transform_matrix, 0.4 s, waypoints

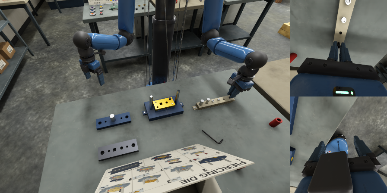R 428 -416 117, 6 -4 -100, -50 -87 0, 94. L 490 340 56, 0 0 -100, -96 -27 0, 12. Base. Camera 989 -113 645, -64 -3 -77, -2 100 -3
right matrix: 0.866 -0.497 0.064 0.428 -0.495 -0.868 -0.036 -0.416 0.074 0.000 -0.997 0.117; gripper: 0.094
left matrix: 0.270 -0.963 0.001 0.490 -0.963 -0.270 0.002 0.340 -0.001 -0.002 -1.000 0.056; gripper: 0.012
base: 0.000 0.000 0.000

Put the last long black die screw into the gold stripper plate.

right matrix: 0.866 -0.497 0.064 0.428 -0.495 -0.868 -0.036 -0.416 0.074 -0.001 -0.997 0.117
left matrix: 0.274 -0.961 0.038 0.496 -0.962 -0.274 0.012 0.334 -0.001 -0.040 -0.999 0.114; gripper: 0.000
